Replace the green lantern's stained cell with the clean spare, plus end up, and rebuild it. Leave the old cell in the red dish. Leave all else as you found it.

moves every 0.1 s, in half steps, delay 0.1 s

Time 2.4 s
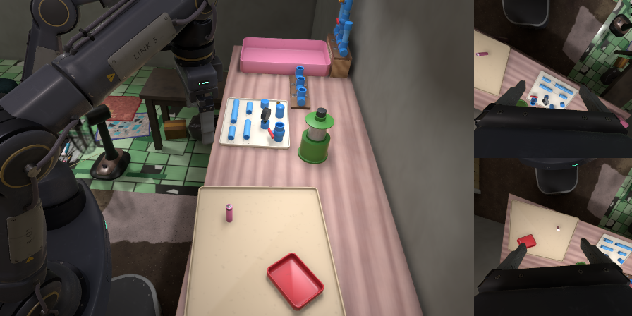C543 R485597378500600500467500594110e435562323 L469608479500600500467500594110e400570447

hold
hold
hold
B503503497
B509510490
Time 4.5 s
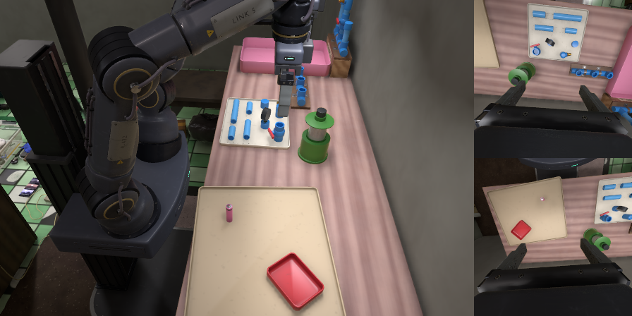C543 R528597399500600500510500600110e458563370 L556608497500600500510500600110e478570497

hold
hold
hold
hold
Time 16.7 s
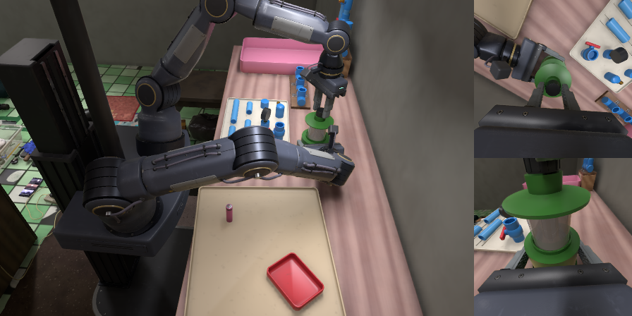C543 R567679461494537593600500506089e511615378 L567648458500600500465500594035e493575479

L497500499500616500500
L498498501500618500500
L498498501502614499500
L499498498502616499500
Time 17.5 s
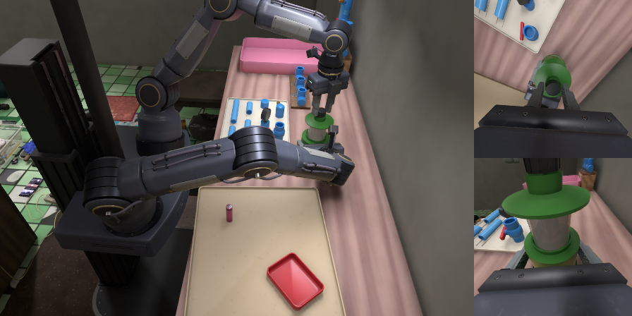C543 R567679461494537593600500506089e511615378 L568648458500600500596500526035e496577488

L498498501500618500500
L499498498500618500500
L499500498500616500500
L497500499502616499500
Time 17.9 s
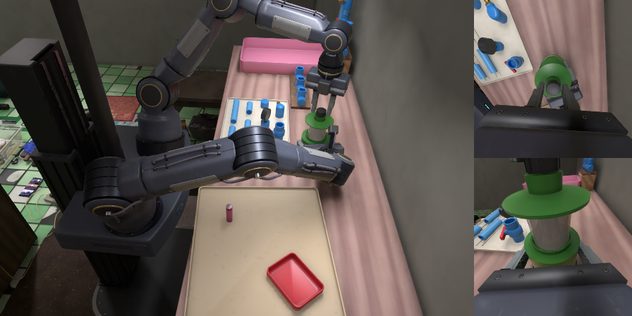C543 R567679461494537593600500506089e511615378 L568648458500600500584500446035e497579492

L498498501502618499500
L497498499500616500500
L498498501500618500500
L497498499500608500500
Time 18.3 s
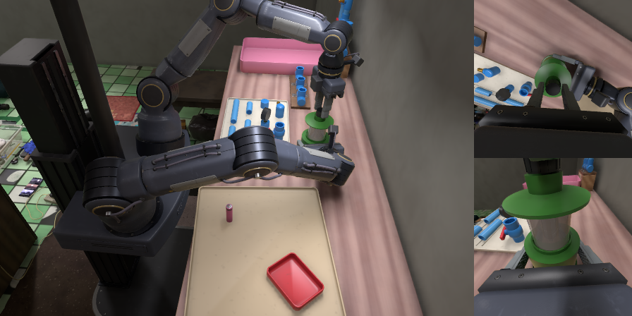C543 R567679461494537593600500506089e511615378 L568648458500600500516500401035e499582495

L499500498500570500500
L499500498500530500500
hold
hold
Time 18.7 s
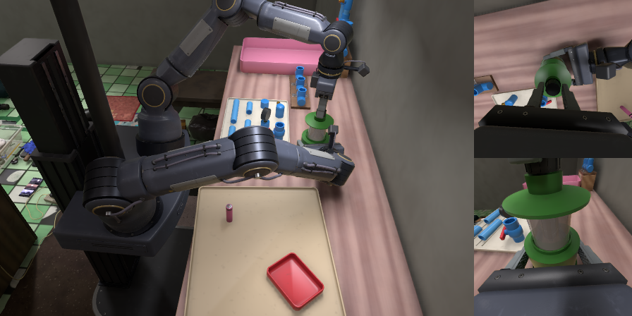C543 R567679461494537593600500506089e511615378 L568648458500600500465500406035e500583497

L497498499500498500487
hold
L497498499500500500500
hold
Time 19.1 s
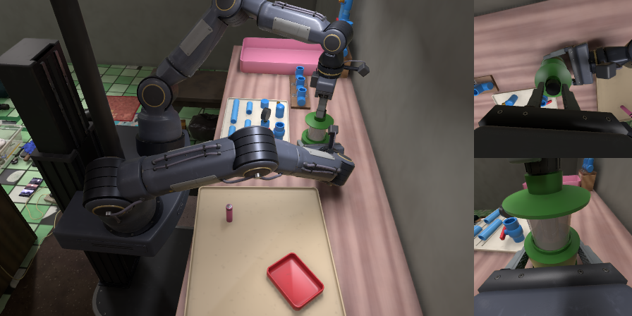C543 R567679461494537593600500506089e511615378 L567648458500600500465500406035e500583497

hold
hold
L499498498500492500500
L499498498500454500492
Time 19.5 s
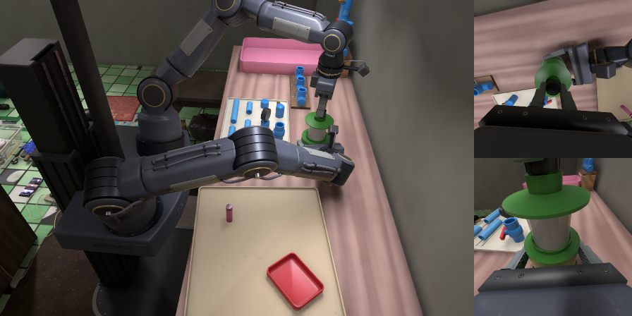C543 R567679461494537593600500506089e511615378 L567648458500600500465500406027e500583497

L499498498500412500500
L499498498499390498500
L499498498499384498500
L498498501500384500500
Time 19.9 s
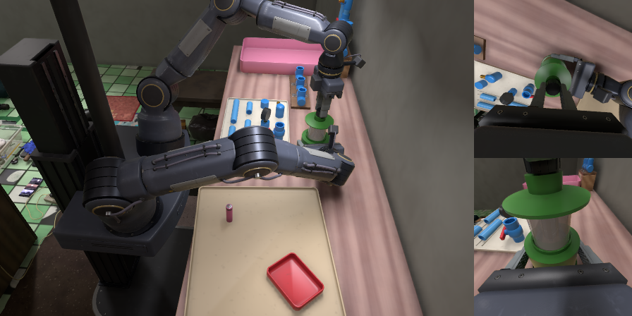C543 R567679461494537593600500506089e511615378 L567648458500600500527500404027e499582495

L498498501500384500500
L498498501499384498500
L498498501499384498500
L498498501500384500500
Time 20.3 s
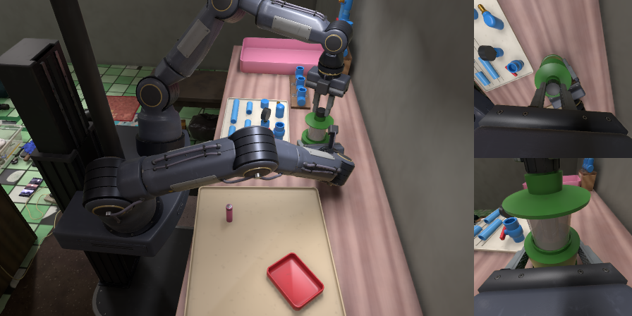C543 R567679461494537593600499506089e511615378 L567648458500600500589500454027e497579491

L497498499500382500500
L497498499499384498500
L497498499500384500500
L497498499500384500500
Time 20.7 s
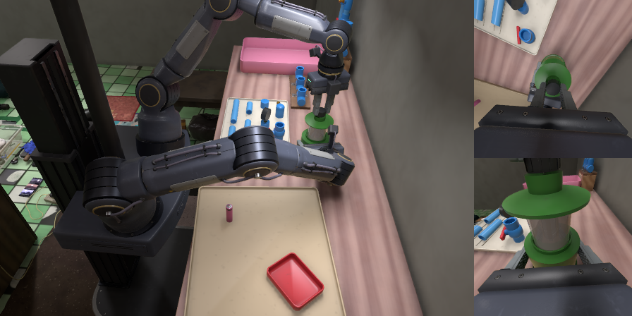C543 R567679461494537593600499507089e511615378 L568648458500600500593500536027e496577488

L497498499502384499500
L497498499500382500500
L497498499500384500500
L497498499500386500500
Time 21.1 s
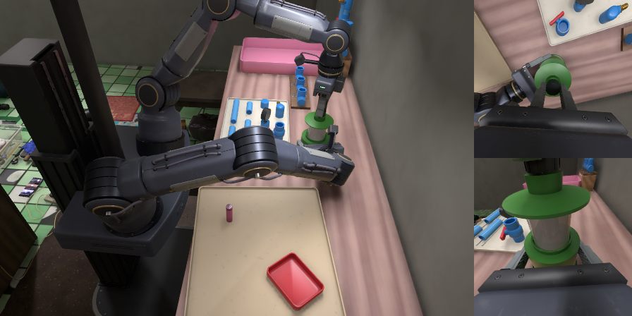C543 R567679461494537593600500507089e511615378 L568648458500600500536500593027e494576483

L497498499500384500500
L497498499500384500500
L497498499500386500500
L499498498500384500500
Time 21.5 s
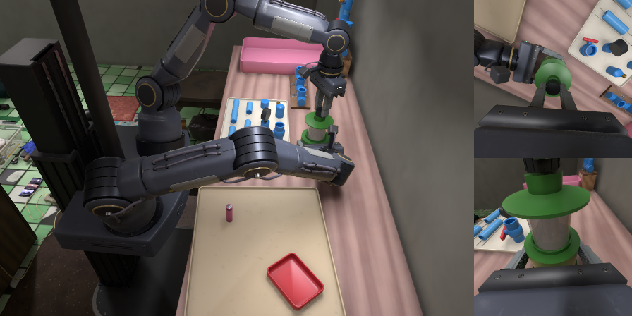C543 R567679461494537593600499507089e511615378 L568648458500600500456500590027e493574479

L499498498500384500500
L499498498500384500500
L499498498500382500500
L499498498500382500500
